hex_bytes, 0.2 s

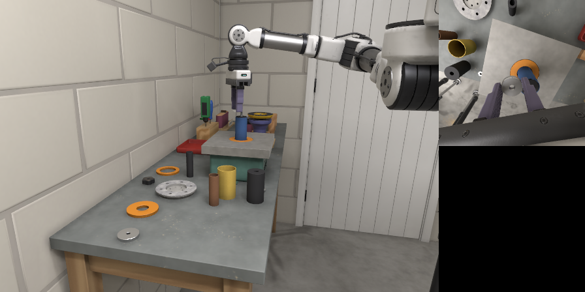R 59 135 992, 0 100 0, -28 0 96, 34. Base. Camera 377, 0 26 97, 100 0 0

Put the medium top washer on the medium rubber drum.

7348E97BF800800800C7C800800800
